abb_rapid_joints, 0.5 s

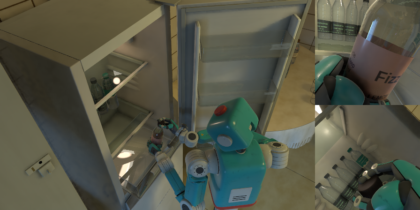R joints 70 -17 -92 81 -35 -47 -159, 291 277 1272, 1 96 27, 100 0 -5, 18, tips 8 17 81, 15 38 80, 4 52 84, -7 31 39, -14 27 34. L joints -21 2 36 132 28 -32 52, 293 304 1136, 89 -25 -37, -36 -89 -27, 46, tips 9 -3 82, 13 -61 84, 2 -58 84, -9 -60 81, -19 -60 72. Torso joints 554. Camera -506 291 2143, 73 -1 -69, -8 -99 -7
T_ROB_R: MoveAbsJ [69.7,-16.9,-92.4,81.1,-35.3,-47.5,-158.9], vmax, fine, tool0;
T_ROB_R: g_MoveTo 18.1;
T_ROB_R: Set_thumb [8.3,16.6,80.7];
T_ROB_R: Set_index [15.2,37.5,79.9];
T_ROB_R: Set_middle [3.8,51.7,83.7];
T_ROB_R: Set_ring [-7.0,30.8,39.5];
T_ROB_R: Set_little [-14.2,27.5,33.9];
T_ROB_L: MoveAbsJ [-21.2,2.5,36.2,131.9,28.5,-32.1,52.3], vmax, fine, tool0;
T_ROB_L: g_MoveTo 46.4;
T_ROB_L: Set_thumb [9.0,-3.1,81.9];
T_ROB_L: Set_index [12.5,-61.2,83.5];
T_ROB_L: Set_middle [1.8,-57.5,83.8];
T_ROB_L: Set_ring [-9.3,-59.5,80.7];
T_ROB_L: Set_little [-19.3,-60.5,71.6];
Set_torso [554.0];

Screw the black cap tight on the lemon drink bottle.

T_ROB_R: MoveAbsJ [69.7,-17.0,-92.4,80.9,-35.6,-47.3,-158.7], vmax, fine, tool0;
T_ROB_R: g_MoveTo 44.9;
T_ROB_R: Set_thumb [9.5,3.8,82.2];
T_ROB_R: Set_index [15.8,58.6,82.2];
T_ROB_R: Set_middle [3.8,58.7,82.3];
T_ROB_R: Set_ring [-6.9,26.2,44.2];
T_ROB_R: Set_little [-14.2,26.5,37.5];
T_ROB_L: MoveAbsJ [-21.3,2.5,36.2,132.2,28.5,-31.9,52.2], vmax, fine, tool0;
T_ROB_L: g_MoveTo 31.8;
T_ROB_L: Set_thumb [11.8,-48.7,65.5];
T_ROB_L: Set_index [13.2,-46.3,84.4];
T_ROB_L: Set_middle [2.8,-39.6,79.1];
T_ROB_L: Set_ring [-8.3,-51.2,80.3];
T_ROB_L: Set_little [-17.1,-56.3,72.6];
